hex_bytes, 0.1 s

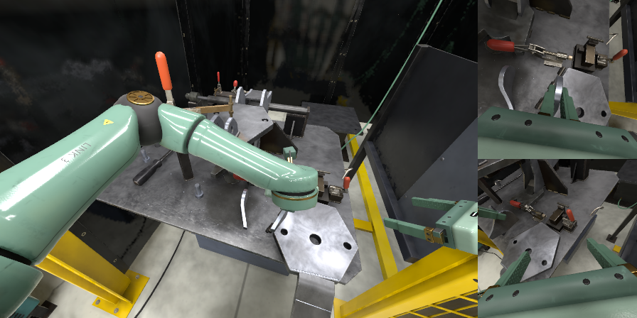R 396 379 240, -37 63 68, 88 0 48, 110. L 142 416 318, 22 82 53, 94 -4 -33, 12. Base. Head 17 41. Camera 564, 0 66 75, 100 0 0

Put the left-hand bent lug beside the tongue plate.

7FD8048008008008000008688E588F82E7E8807FFF800800800800800
